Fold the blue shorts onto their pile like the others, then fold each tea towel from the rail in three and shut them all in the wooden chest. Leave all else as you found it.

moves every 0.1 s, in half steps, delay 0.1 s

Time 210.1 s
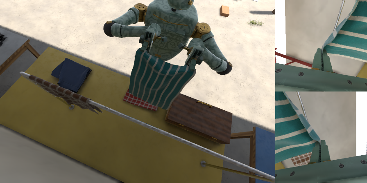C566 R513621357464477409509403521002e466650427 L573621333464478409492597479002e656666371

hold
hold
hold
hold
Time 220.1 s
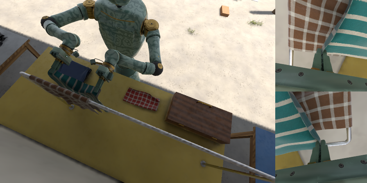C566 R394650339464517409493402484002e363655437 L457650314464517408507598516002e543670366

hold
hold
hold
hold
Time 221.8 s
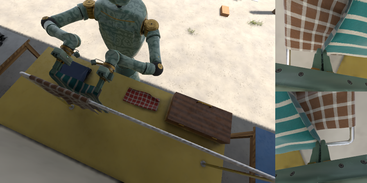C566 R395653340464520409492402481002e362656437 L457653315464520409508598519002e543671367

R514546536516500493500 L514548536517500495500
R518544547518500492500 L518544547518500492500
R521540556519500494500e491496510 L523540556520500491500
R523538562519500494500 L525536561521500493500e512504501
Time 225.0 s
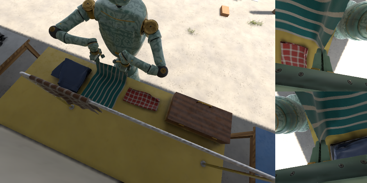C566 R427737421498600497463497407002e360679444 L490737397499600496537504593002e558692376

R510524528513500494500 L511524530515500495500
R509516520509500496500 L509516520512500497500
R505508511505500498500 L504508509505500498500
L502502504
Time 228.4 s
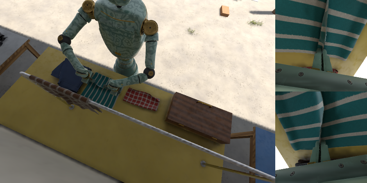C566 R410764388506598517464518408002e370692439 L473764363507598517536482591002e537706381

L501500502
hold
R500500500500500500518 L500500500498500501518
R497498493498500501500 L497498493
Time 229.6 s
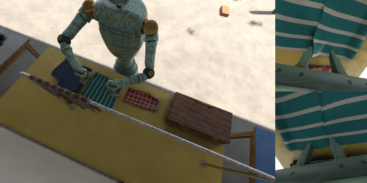C566 R408761383504599510464511407049e370691438 L471761358504599510537490592050e536705380

R498478496495500502500 L500478496495500502500
R499486498496500502500 L499486498496500502500
L500494500
hold
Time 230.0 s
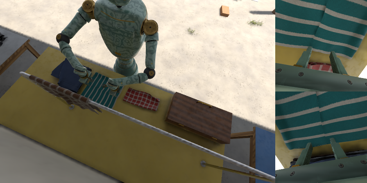C566 R408758382503600506464507407049e369689438 L471758357503600506537493593049e537703379

R501498502
L500498500
R498494495 L498496495
R494492485498500501497 L494492485498500501497
R490488474 L489488474
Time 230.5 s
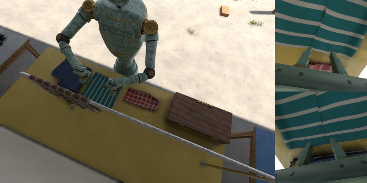C566 R407757381503600506464507407049e369689438 L470757356503600506537493593049e537703379

R486486464496500502497 L485486467496500502500
R483488457496500502500 L483486457496500502500
R482492453496500502500 L482490453496500502500
R480498450 L480498450
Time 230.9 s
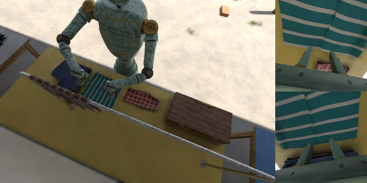C566 R404755374502600504463505407045e371688435 L467755348502600505537495593046e532701377

R482502449 L480504450
R482508455 L482510455498500501500
R485512461 L486510463
R490512472 L490510472
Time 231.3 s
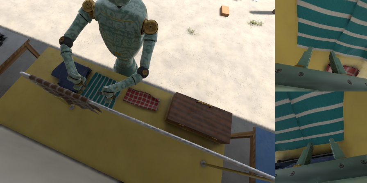C566 R400756364502600504464504407045e377687429 L463756338502600504537496593046e524698376

R494508481 L493508479
R496504491
L499502498
hold
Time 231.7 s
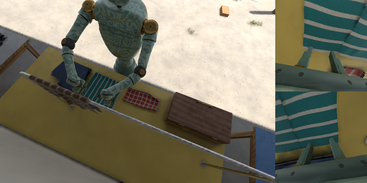C566 R399758360501600504464504407045e382688426 L462758335501600504537496593046e518697377

hold
hold
B503500500
B508500500
B513500500
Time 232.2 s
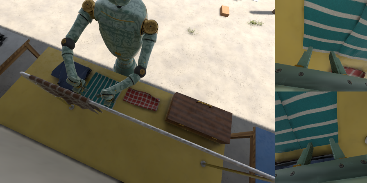C566 R399758360501600504464504407045e381688426 L462758335501600503537496593046e518697376

B516500500
B518499500
B519499500
B517500500
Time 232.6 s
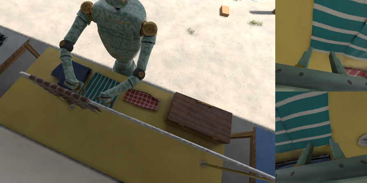C566 R396758354501600504464504407045e379688420 L459758329501600503537496593046e516697371

B513500500
B507500500
hold
hold
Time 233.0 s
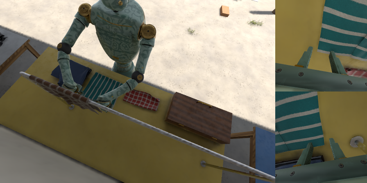C566 R394758348501600504464504407045e377688415 L457758323501600504537496593046e514697366

hold
hold
R498510501 L500508500
R496520502 L500518500
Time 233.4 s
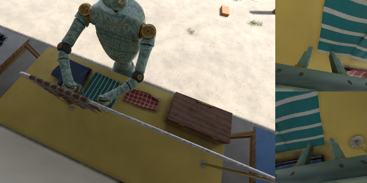C566 R394758349501600504464504407045e377688415 L457758324501600503537496593046e514697366

R496524502 L500522500
R498524501 L500522500
R498526501 L500522500
R498526501 L500522500
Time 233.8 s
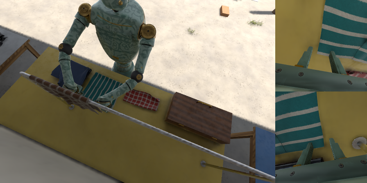C566 R393762349501600504464504407045e379690415 L457762323501600504537496593046e512698367

R498524501498502501500 L499522498
R496522502 L499520498
R496514502 L500512500
L501506502
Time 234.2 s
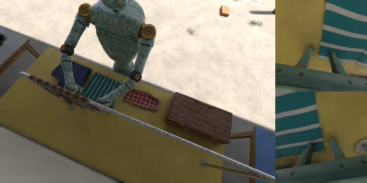C566 R393768349501600503463503407045e381693415 L457767323501600504537496593046e510699368

hold
hold
R501504502502500499495 L502504504502500499495
R502504504502500499490 L502504505502500499490
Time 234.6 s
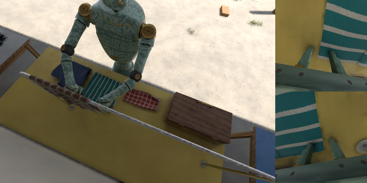C566 R393768349501600503463503407045e381693415 L457767323501600503537497593046e510699368

R503504507 L503504507
R504504509500500500494 L504504509502500499494
R502504510 L505504511
R501504508501500497495 L504504509502500499494
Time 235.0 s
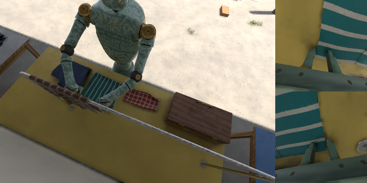C566 R393768350501600503463503407030e380693416 L457767324501600503537497593031e511699368

R501504508 L504504509
R503504507500500500494 L503504507500502500494
R503504507 L503504507
R503504507500500500496 L503504507502500499496
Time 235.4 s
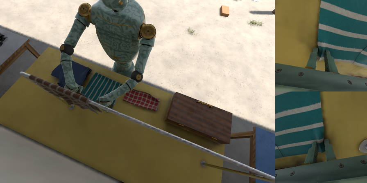C566 R393768351501600503463503407019e379693417 L458767325501600503537497593019e513700368

R503504507 L503504507
R501504508500500500495 L503504507500500500495
R501504508 L505504507
R502504505500500500497 L505504507500500500497
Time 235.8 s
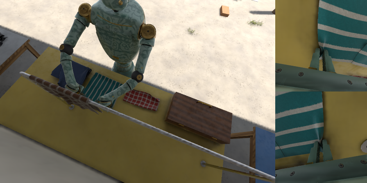C566 R394768352501600503463503407009e378693418 L458767326501600503537497593009e514701368

R503504507 L503504507
R503504507502500499495 L503506507
R501504508 L503506507
R503504507 L503504507
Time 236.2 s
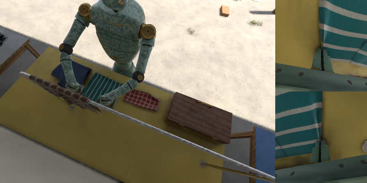C566 R394768353501600503463503407002e377694418 L458767327501600503537497593004e516701368

hold
hold
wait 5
R501494502500500500500 L501496502
R502484504498500501500 L502486504
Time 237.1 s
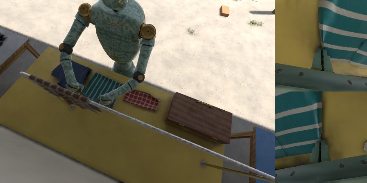C566 R395768354501600503463504407002e376694419 L459767328501600503537497593004e516702368

R500468504 L503470503498500501495
R503456507496500502500 L502456504496500502500
R504452509496500502500 L503452507495500502500
R506454513496500502500 L505454511
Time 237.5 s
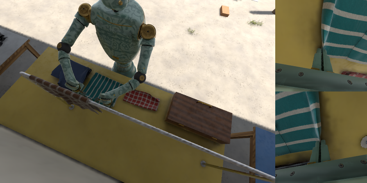C566 R395762354500600502463502407002e373691420 L459762328501600502537498593002e519701367

R508456523496500502500 L507456521496500502500
R514456531496500502500 L510458528496500502500
R516460541496500502500 L517462538496500502500
R519464548496500502500 L518464547496500502500
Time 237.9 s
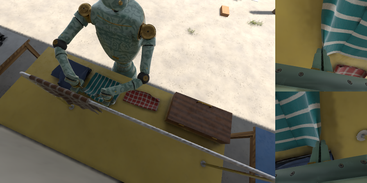C566 R397753358499600498463498407002e367687424 L460752332499600498537502593002e526700365

R522470554496500502500 L519470553496500502500
R523474556496500502500 L521476556496500502500
R523484556496500502500 L523484556
R523492556496500502500 L522490554498500501500
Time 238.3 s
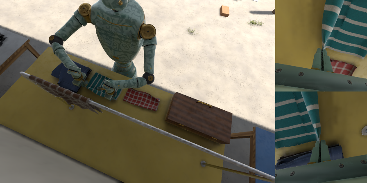C566 R401746369498600495463494407002e360684429 L464746342498600494537506593002e535699365

R522500554496500502500 L521500552496500502500
R522506554496500500500 L521506552495500502500
R522512554496500502500 L521512552496500502500
R522516554496500502500 L521514552496500502500
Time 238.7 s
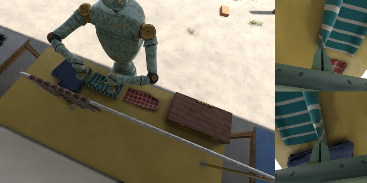C566 R406746380497600491463491408002e356684435 L469745353496600491537509592002e542700366

R523518551496500502500 L520520550496500500500
R522522549495500502500 L520522550495500502500
R518524545495500502500 L518524545495500502500
R517528543495500502500 L516528541495500502500
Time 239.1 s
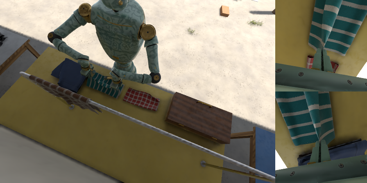C566 R410750391495599488463487408002e355687439 L473749364495599488537513592002e548703369

R516534537495500502500 L514534536494500501500
R515540535495500502500 L515540533495500502500
R513540529494500501500 L512540527495500502500
R511538526494500501500 L511538524495500502500e513528529
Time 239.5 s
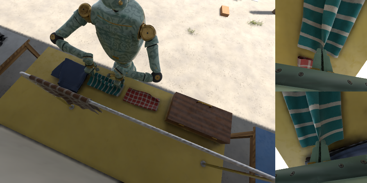C566 R413757399493598484463483409002e355693442 L476756371494599484536517592002e551707374

R508532518 L505530517
R506522513498500501500 L503520512496500502500
R502510505 L502510505
R501504502
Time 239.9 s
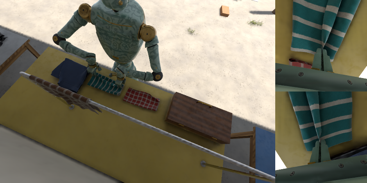C566 R415764403493598481463480409002e356697445 L478762375493598481536520591002e554712379

hold
hold
R502500504502500499500 L501502502504500498500
R503502507505500498512 L502504505507500497512
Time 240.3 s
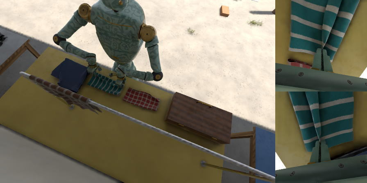C566 R415764403493598481463480409002e356698446 L478763375492598481536521591002e554712379

R503502512510500498500 L504502509509500496500
R504502514510500498516 L503500512509500496514
R506500515509500496500 L505500515509500496500
R507500516509500496512 L507500516509500496512
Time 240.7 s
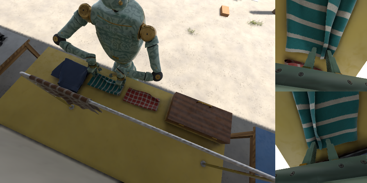C566 R416765405494599486463485408028e356697445 L478764377495599486537515592028e553712378

R508498518509500496500 L508500518509500496500
R509500520509498496503 L509500520510500498503
R510500526509500496500 L510500528510500498500
R512500532509500496500 L512500532509500496503
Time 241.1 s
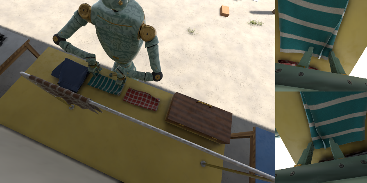C566 R418765408497600493463492407043e356697445 L480764381497600493537507593043e553711378

R510500528509500496500 L510500528509500496500
R507500521508500499503 L509500520507500497500
R505498511 L507498510
R502492504502500499500 L502494504502500499500
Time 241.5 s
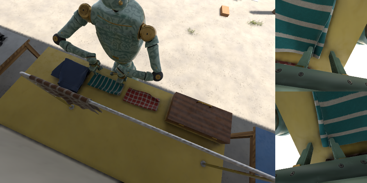C566 R420765414500600499463499407046e356697446 L482764386500600499537501593046e554711378

R500486500 L500486500
R499482498 L500482500500500500503
R499476498 L500478500
R499472498500500500503 L500474500
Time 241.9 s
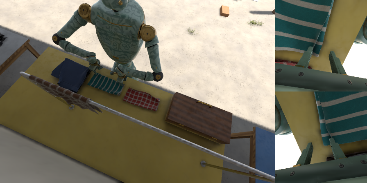C566 R420762414500600500463500407046e356696445 L482762386500600500537500593048e554710377

R498466496 L499468498
R498462495 L498464496
R497460493 L498462496
R496460491 L498462496
